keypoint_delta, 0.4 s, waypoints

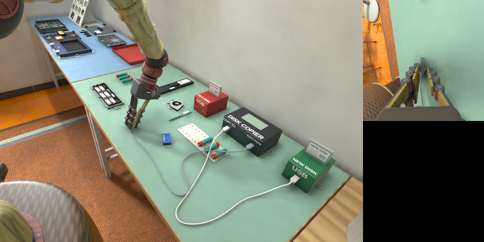R -180 551 699, -36 90 -25, 73 44 52, 18. Base. Camera 578, 2 61 79, 100 -3 0

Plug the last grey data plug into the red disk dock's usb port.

R491501493515510511510502507 B500500500
